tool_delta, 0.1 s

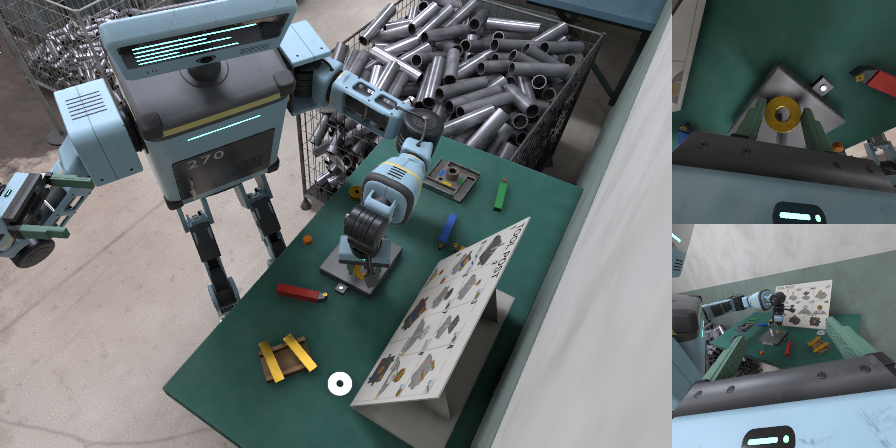R -480 649 592, 100 7 -4, -4 -1 -100, 110. L 55 949 657, 2 98 17, -99 0 12, 50. Base. Camera 1003, -1 76 64, 100 1 0

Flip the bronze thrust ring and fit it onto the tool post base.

L500500500500500500489 B500500500
